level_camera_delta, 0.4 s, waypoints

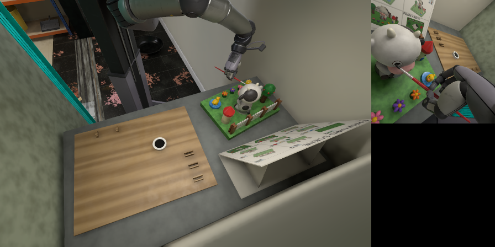R 222 559 608, 15 99 4, -61 12 -78, 0, tips 15 30 90, 16 44 92, 5 38 54, -8 36 48. Base. Camera 702, 1 84 54, 100 -1 0

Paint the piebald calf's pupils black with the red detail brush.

R496500496t501504498i500496497m500499501r500499501 B500500500
